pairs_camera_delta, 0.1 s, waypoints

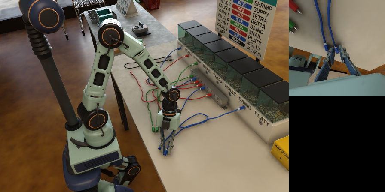R 103 248 1113, -3 93 36, 92 17 -36, 19. Base. Camera 929, -10 -77 -63

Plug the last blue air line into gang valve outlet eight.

position x=+1 y=+2 z=+4 rotation rx=+0.0 ry=-0.4 rz=-0.4 | base forward=+0 left=+0 turn_left=+0.0
